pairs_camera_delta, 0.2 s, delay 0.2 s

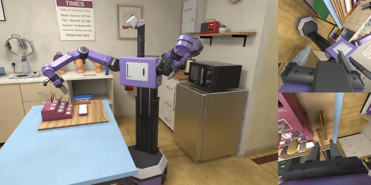R -590 -6 1423, 44 76 48, -33 -36 87, 33. L 145 -126 1023, -37 53 77, -57 -78 27, 94. Base. Camera 516, 1 -96 -27

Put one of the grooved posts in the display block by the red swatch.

R: position x=-14 y=+52 z=+28 rotation rx=-5.1 ry=+3.3 rz=-2.9 | L: position x=+1 y=+0 z=+0
